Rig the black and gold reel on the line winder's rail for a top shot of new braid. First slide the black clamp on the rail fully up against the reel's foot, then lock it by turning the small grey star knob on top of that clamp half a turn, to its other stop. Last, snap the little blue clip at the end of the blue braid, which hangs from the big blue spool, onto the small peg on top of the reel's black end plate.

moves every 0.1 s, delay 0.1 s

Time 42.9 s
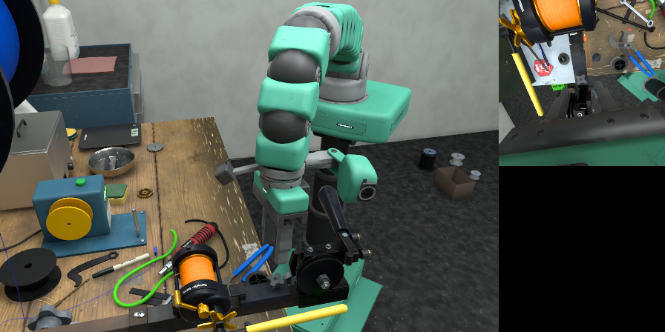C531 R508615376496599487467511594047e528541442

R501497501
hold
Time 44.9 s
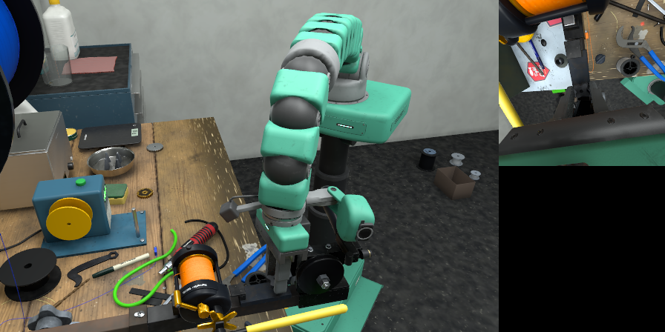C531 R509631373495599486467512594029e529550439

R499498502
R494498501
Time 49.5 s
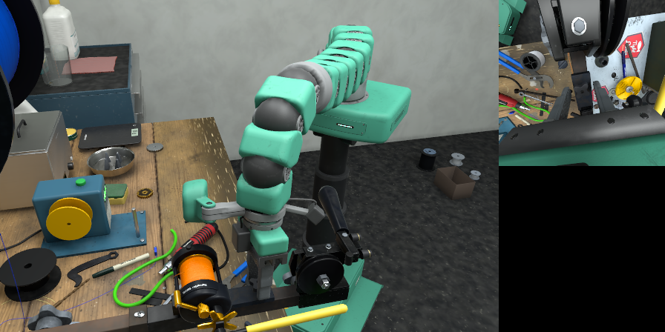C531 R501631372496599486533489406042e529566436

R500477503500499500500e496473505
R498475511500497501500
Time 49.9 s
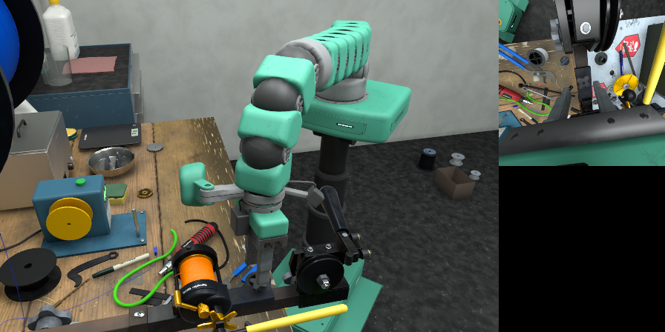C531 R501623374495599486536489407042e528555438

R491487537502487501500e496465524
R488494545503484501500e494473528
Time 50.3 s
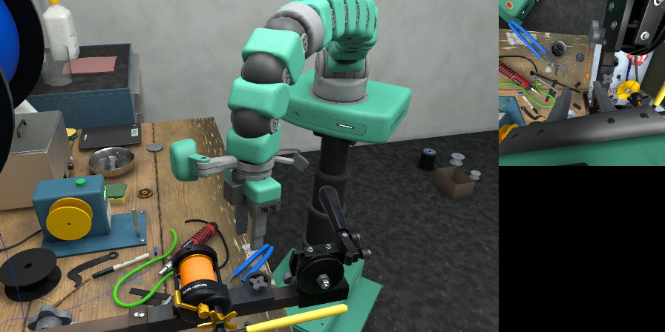C531 R497619387496599487551491415042e526539448

R475512533505482500500
R473516529505482499500
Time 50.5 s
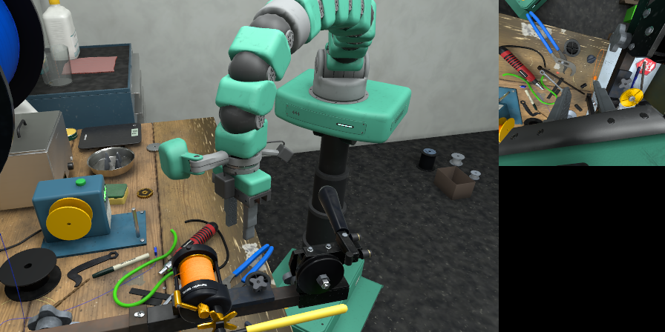C531 R492622398498600491565494424042e521536453

R471517527505482499500
R471517527504482500496
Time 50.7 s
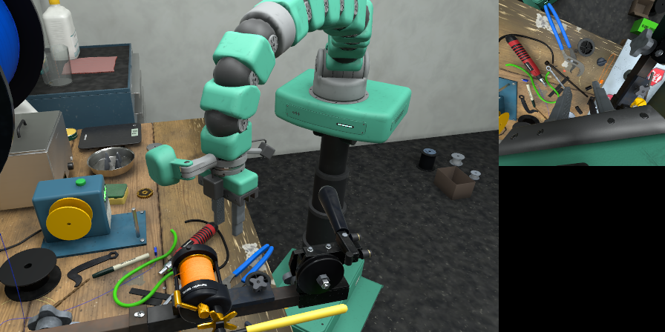C531 R485626404500600495575497434039e516537455

R472516527504482500500
R472516527504483499500
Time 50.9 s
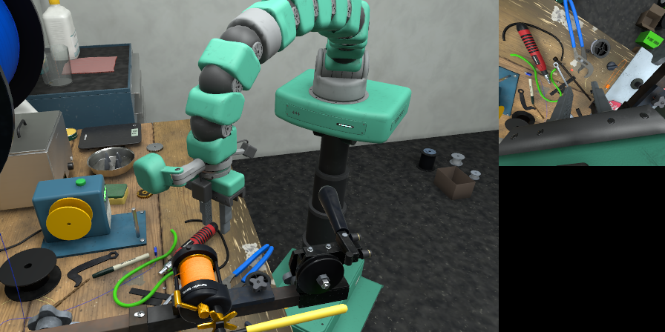C531 R481629408500600497581498442035e511539457

R472517526505483499500
R471516527505482499496
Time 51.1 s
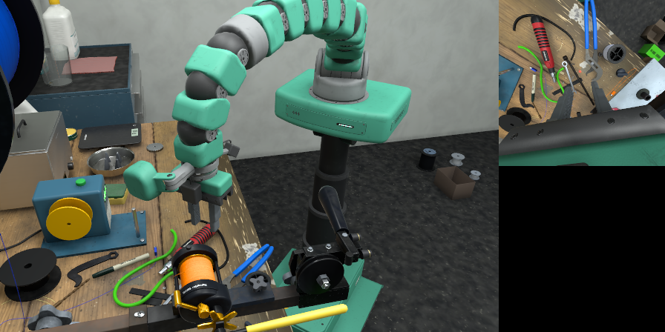C531 R473634415501600501590500456035e506542458

R472517527504482499500
R472517527504482500500
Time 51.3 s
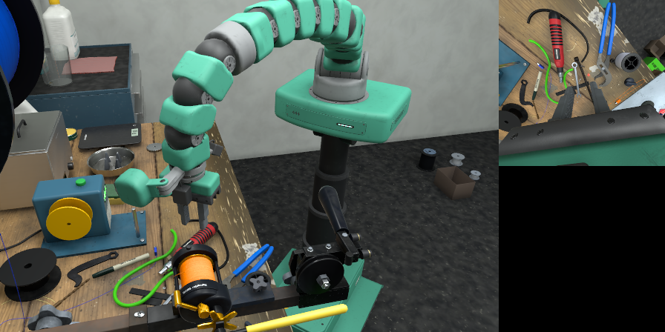C531 R466637420501600505595500469031e501545459

R472517527504482500500
R472517527504483500496
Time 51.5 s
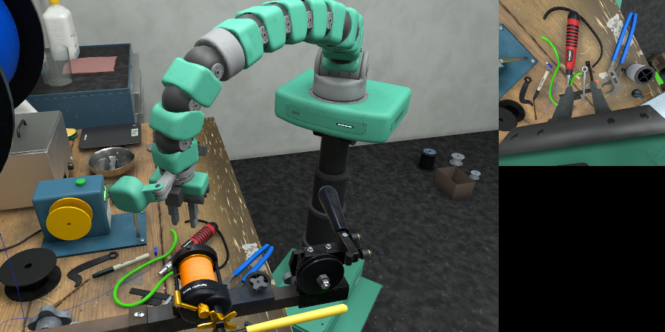C531 R460642426500600509598501483031e497548460

R471521527504484500500
R473525525504485500500
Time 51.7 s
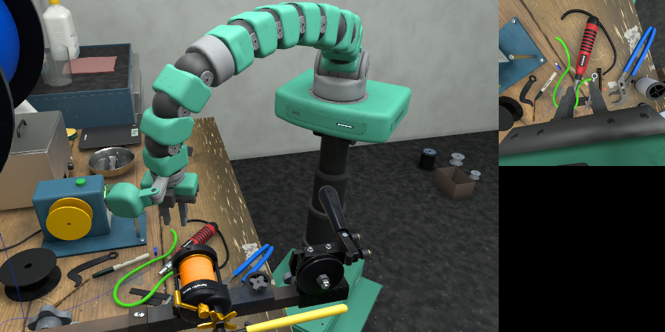C531 R454646431499599512600501495027e493552462

R477531521504487500500
R482534518504489500500
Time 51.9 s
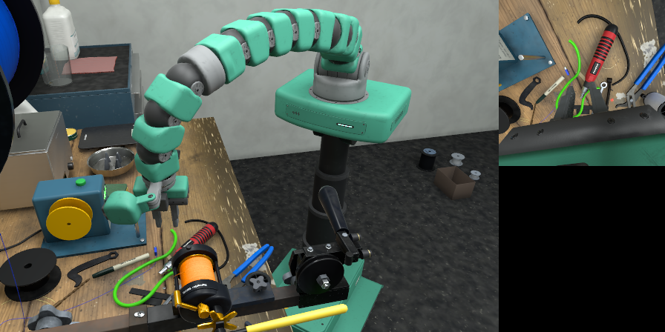C531 R448652436498599515600501506027e488556463

R485534515503491500500
R487533514502493500500
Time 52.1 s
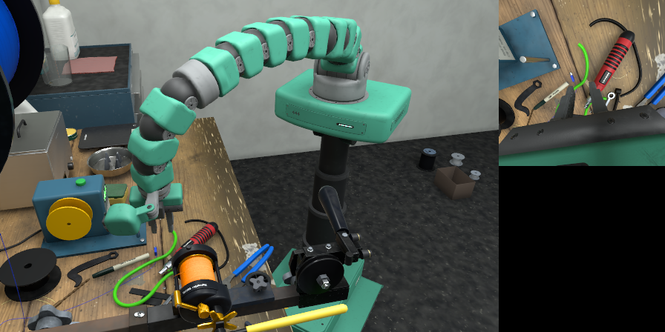C531 R444660440498598518599500514027e485563463

R489528511501495501500
R492520507500497501500
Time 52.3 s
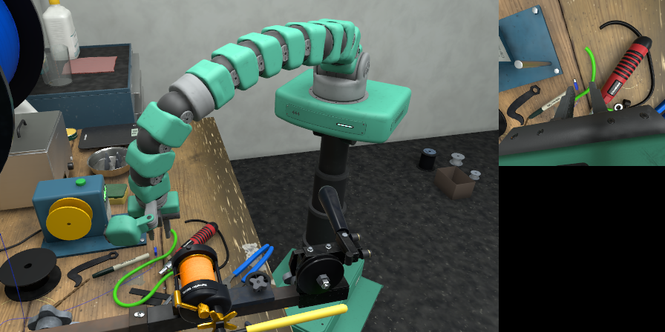C531 R441667442497598520598499519027e483570463

R496510504500498501500
hold
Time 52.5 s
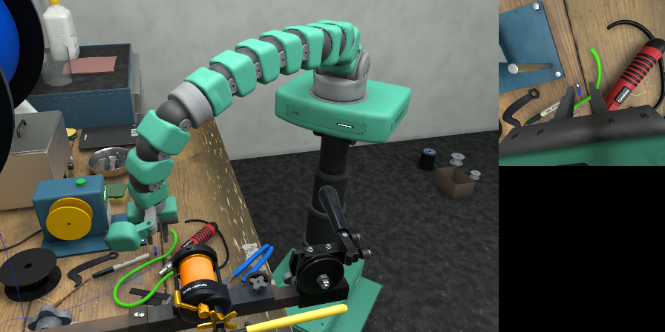C531 R440671444496598520598499521027e482574463

hold
hold
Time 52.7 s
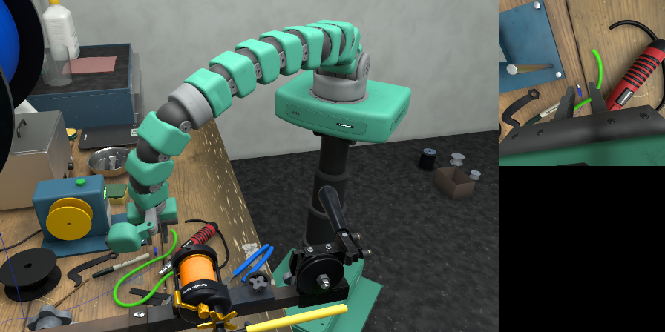C531 R439671444496598520598500522027e482574463

R501499500500500500489
R500500499
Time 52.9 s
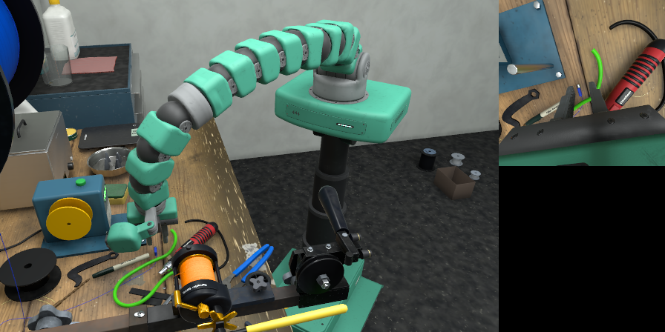C531 R439671444495598520598500522027e482574463

R499501499
R499501498
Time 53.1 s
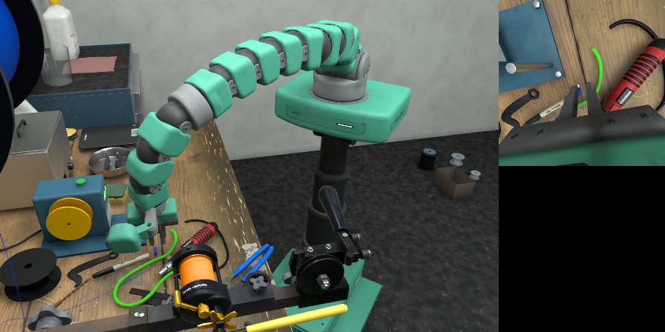C531 R439672443496598520598500522016e482575463

R499501497
R499501497
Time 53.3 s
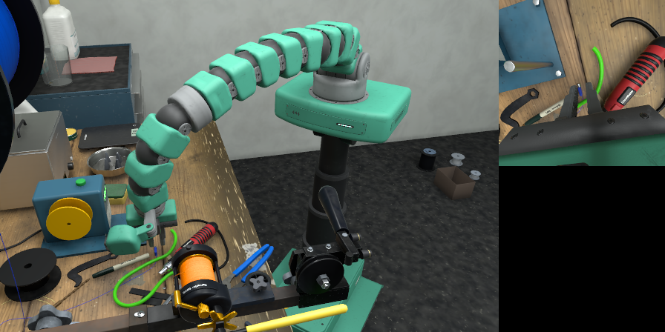C531 R439672443496598520598500522016e482576463

R499502498
R500503500
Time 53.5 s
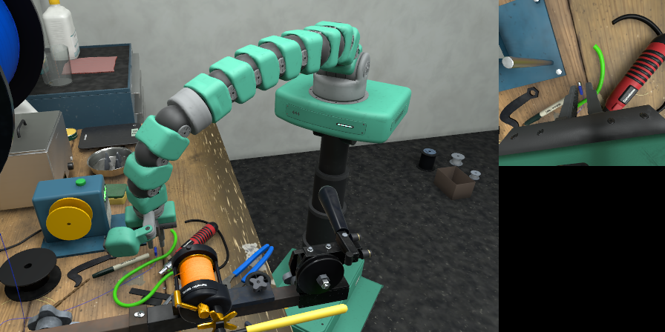C531 R439673442496598520598500522016e482577462

R500504501
R500504501
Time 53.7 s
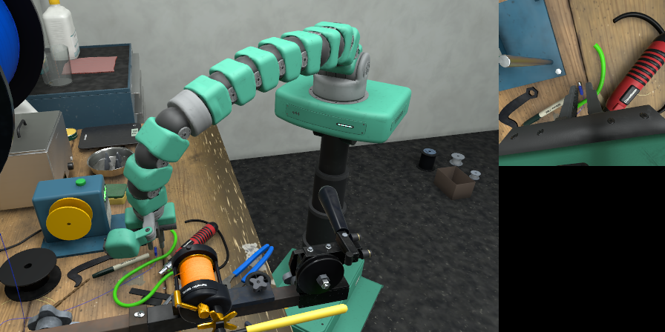C531 R439674442496598520598500522016e482578462

R500505500
R501505500
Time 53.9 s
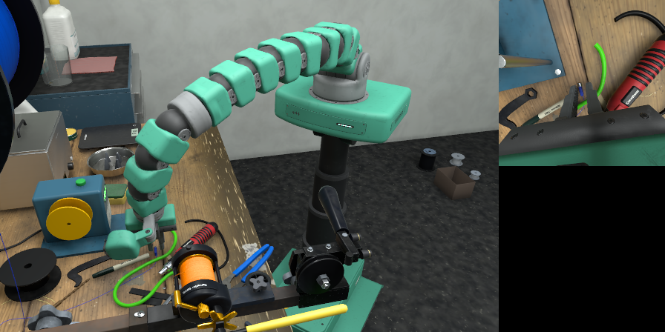C531 R439675442496598520598500522016e481579462

R501505501
R500504501
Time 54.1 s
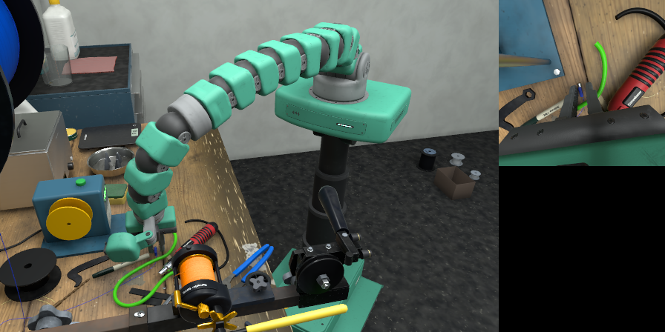C531 R439676442496598520598500522016e481581462

R500504501
R500504501
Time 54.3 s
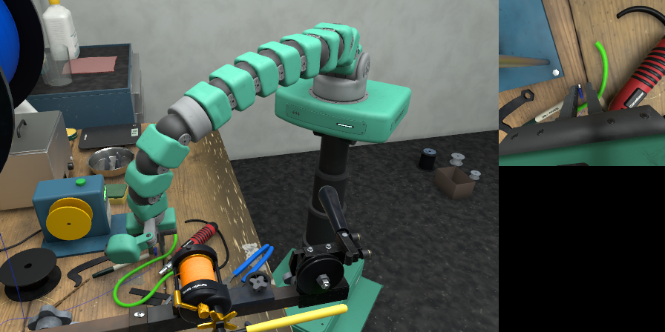C531 R439678442496598520598500522016e481582462

R501498501
hold
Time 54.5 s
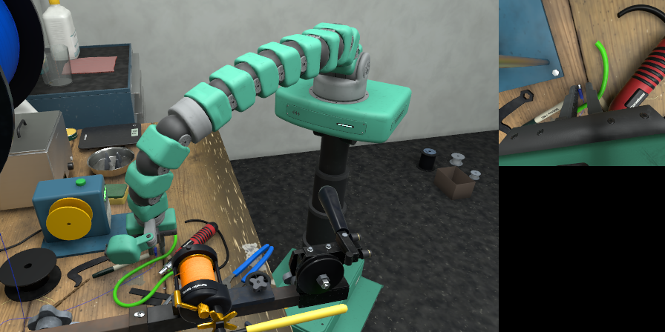C531 R439678442495598520598500522016e481582462

hold
hold
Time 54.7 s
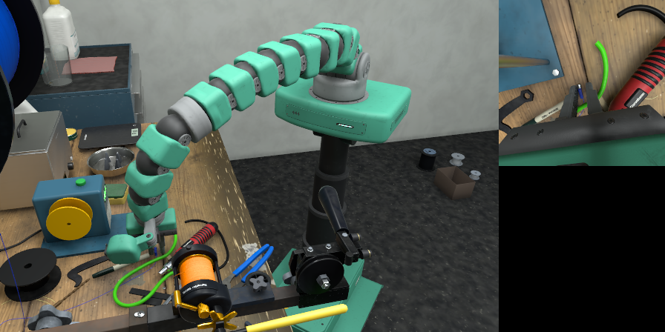C531 R439678442495598520598500522016e481582462

R500499500
hold
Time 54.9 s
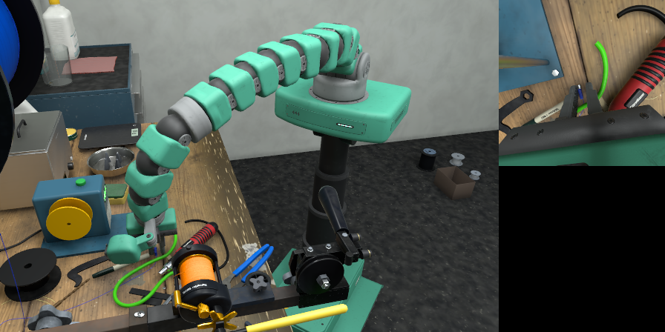C531 R439678442495598520598500522016e481582462

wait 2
R500498501500500500484
hold
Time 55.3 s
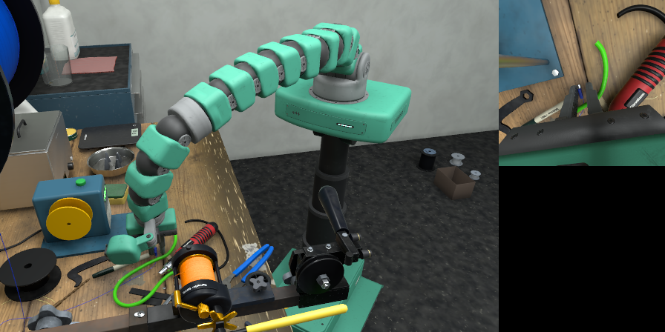C531 R439678442496598520598500522016e481582462

hold
hold
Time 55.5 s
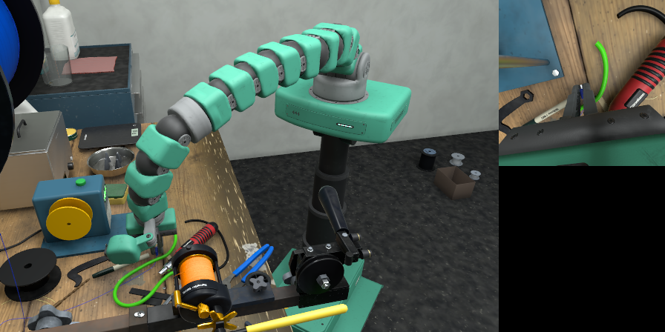C531 R439678442496598520598500522007e481582462

hold
hold
R501487500499500500500
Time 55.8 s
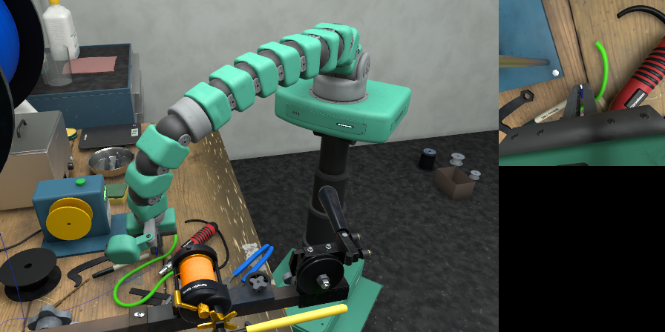C531 R439678442496598520598500522007e481582462

R501474499497500500500
R502463498496500499500
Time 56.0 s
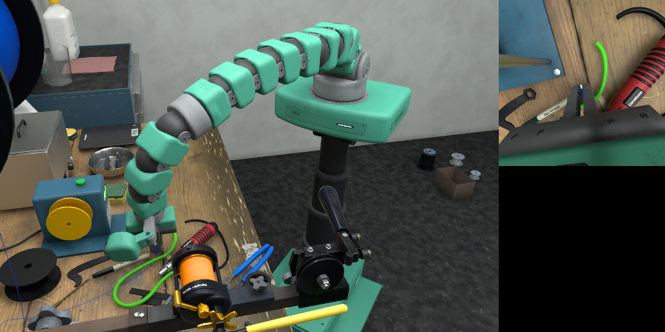C531 R438675442495598519598501522007e481580462

R503457495494500498500
R506454488490501497500
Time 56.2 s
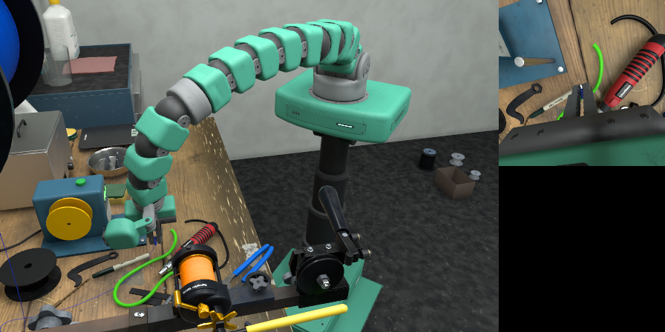C531 R439667441496599515598501522007e481572464

R510454482486501496500
R513457476484500496500
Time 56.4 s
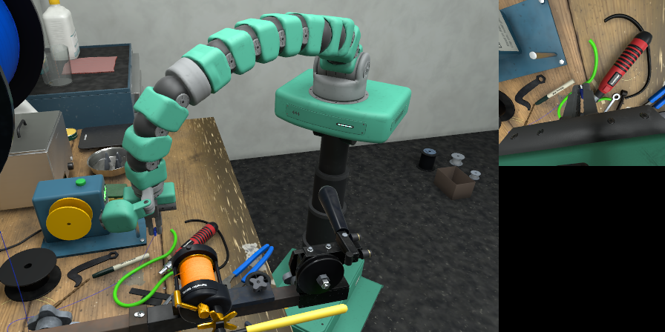C531 R441657438498600507598501522007e481562467

R515459474483500495500
R515461473482500495500
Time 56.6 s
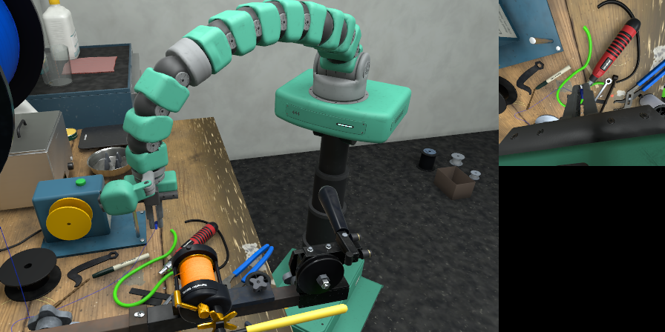C531 R443651434499600498598501522007e481554471

R514460472481500495500
R516462473481500495500
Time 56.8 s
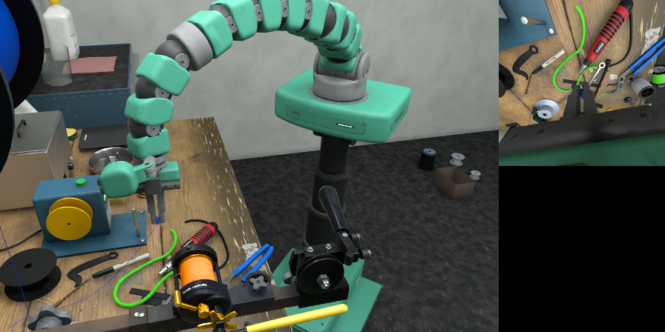C531 R446643428503599485598501522007e482547475

R515462472481500495500
R514464472481500496500
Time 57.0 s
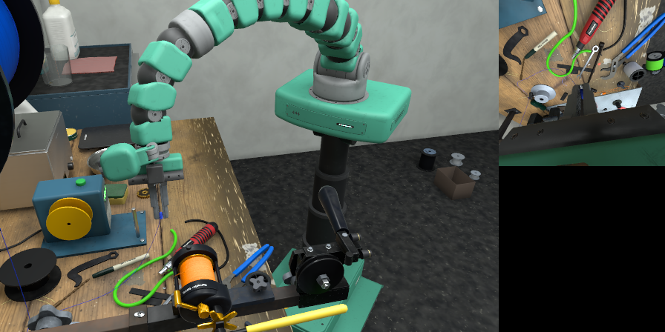C531 R450635422506596472598500522007e482541479

R515466472482500496500
R516467473482500495500
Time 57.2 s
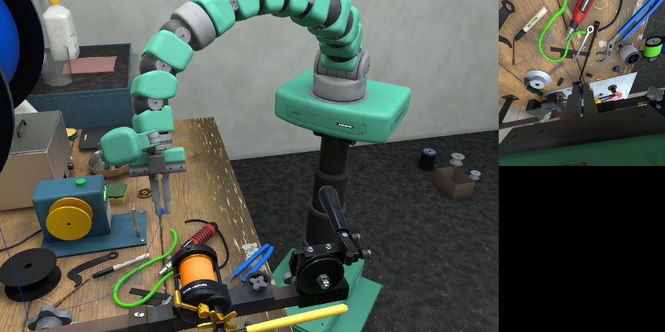C531 R454626415510589456598500522007e483538482

R515470473481500495500
R515472473481500496500
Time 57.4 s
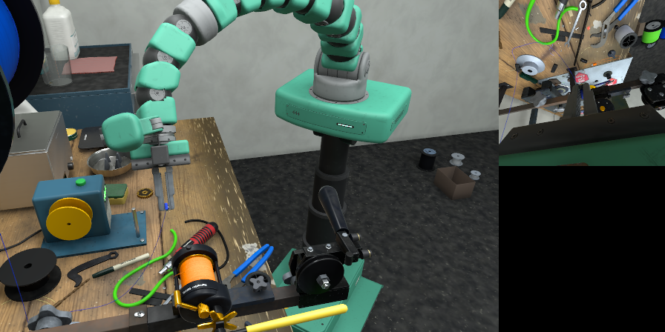C531 R457619409513582445598500522007e483536485

R516472474482500496500
R516473474482500496500
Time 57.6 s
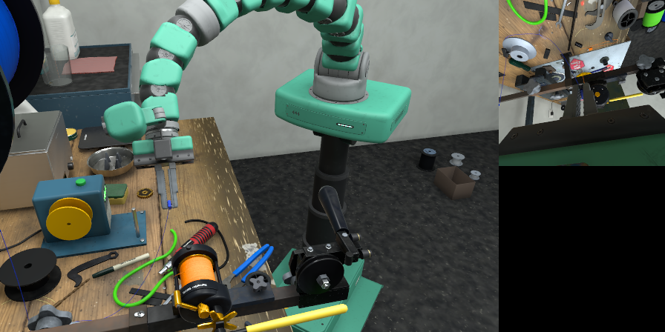C531 R459615405515576436598500522007e484536487

R514475474481500496500
R514476474481500496500
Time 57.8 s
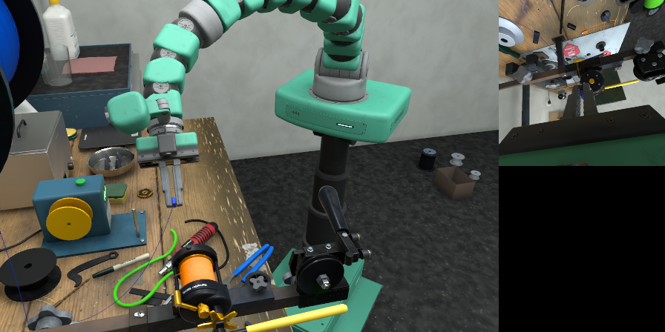C531 R463609399517566427597499522007e485538489

R515477474482500496500
R516480472482500496500e505516493
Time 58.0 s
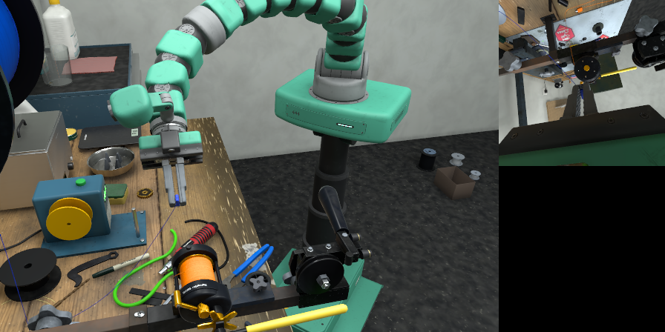C531 R467603392520552417597499523007e487541489

R515484470483500496500e504517487
R511493469486500497500e505520480
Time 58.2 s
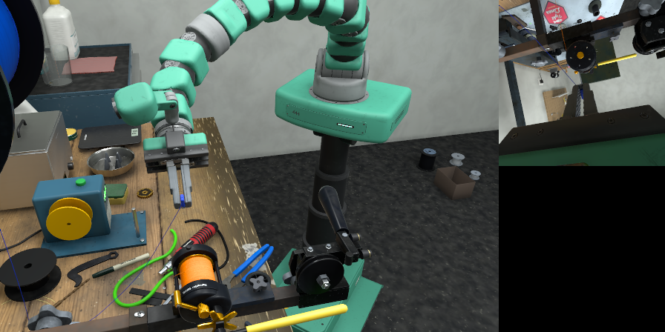C531 R470599386521541411597499523007e488544488

R510500467489500498500e509525473
R507505472491500498500e510527475
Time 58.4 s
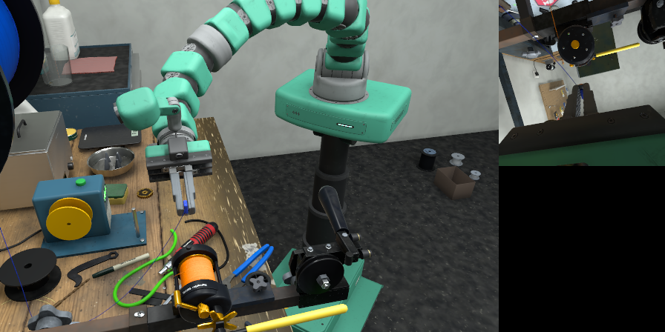C531 R473598379522532408597499523007e489548484

R505504478493501499500e511524479
R503502488
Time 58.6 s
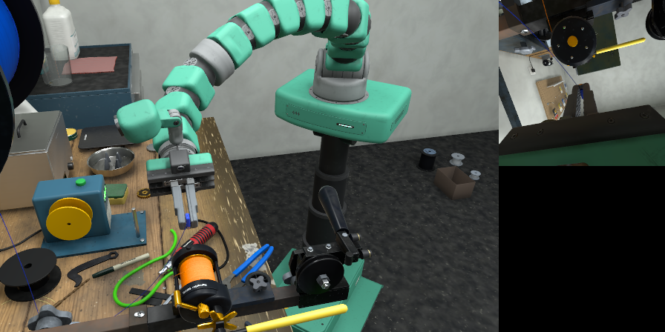C531 R474599374523527407597499524007e491553478

R502500496
hold
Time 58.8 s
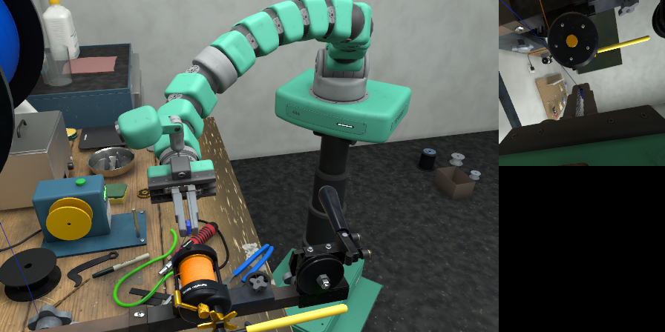C531 R475600370523524406597500523007e493557475

hold
hold
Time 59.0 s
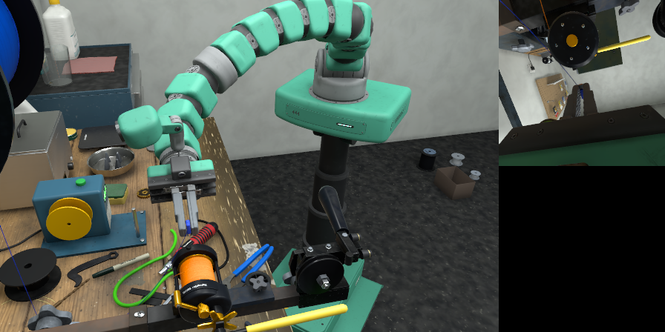C531 R474600371522524406597500523007e494557475

hold
hold
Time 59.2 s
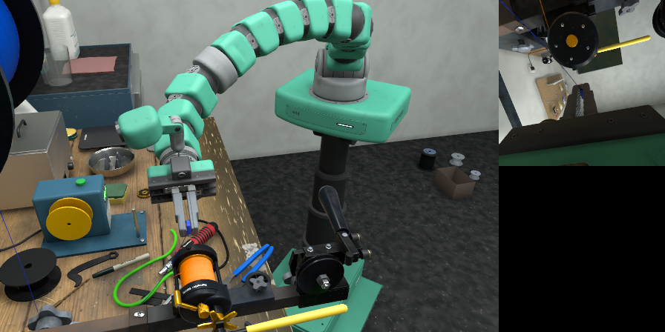C531 R474600371522524406597500523007e494557475

hold
hold
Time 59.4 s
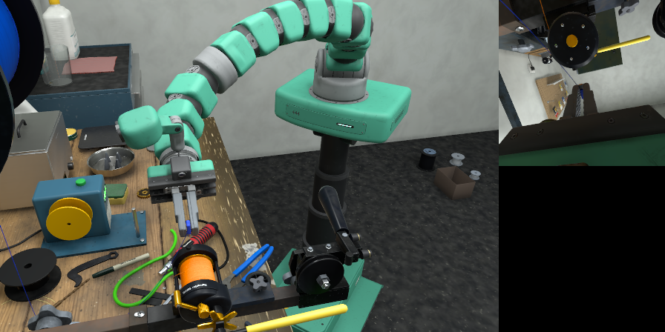C531 R474600371522524406597500523007e494557475

hold
hold
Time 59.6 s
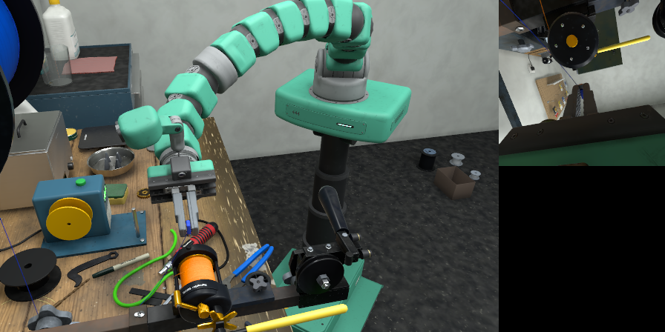C531 R475600371522524406597500523007e494557475

hold
hold
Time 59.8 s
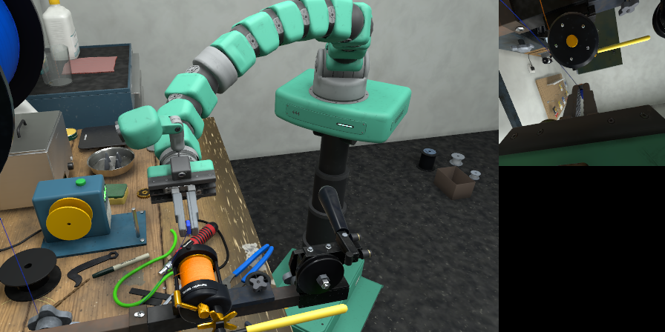C531 R474600371522524406597500523007e494557475

hold
hold
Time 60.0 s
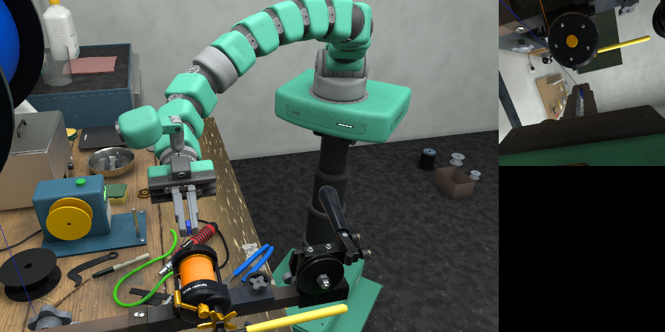C531 R474600371522524406597500523007e494557475

hold
hold
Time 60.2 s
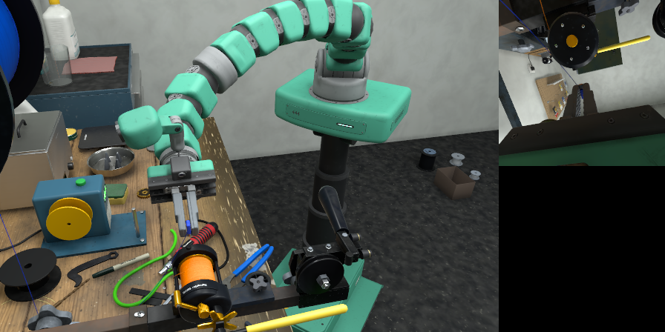C531 R474600371522524406597500523007e494557475

hold
hold
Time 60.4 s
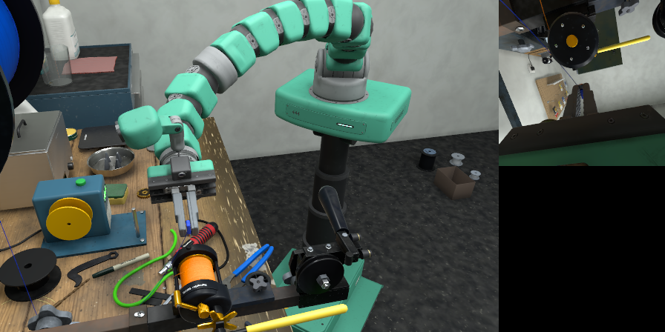C531 R474600371522524406597500523007e494557475

hold
hold
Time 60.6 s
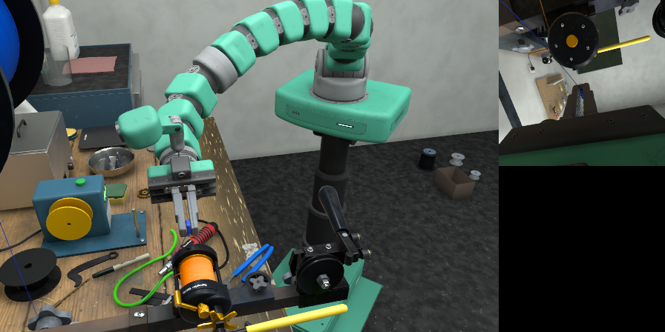C531 R474600371522524406597500523007e494557475

hold
hold
